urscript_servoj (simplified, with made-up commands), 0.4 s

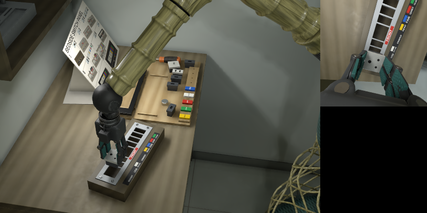R joints 129 9 10 83 -18 -48 -34, 868 -230 901, 0 0 -100, -72 70 0, 46. Torso joints 584. Base. Camera 1052 650 1868, -28 -70 -65, -93 36 0
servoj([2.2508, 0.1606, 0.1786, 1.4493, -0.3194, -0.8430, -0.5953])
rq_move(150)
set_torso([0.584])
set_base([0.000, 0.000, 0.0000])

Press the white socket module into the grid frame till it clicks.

servoj([2.2224, 0.1441, 0.1862, 1.4128, -0.3095, -0.8368, -0.5808])
rq_move(172)
set_base([0.000, 0.000, 0.0004])
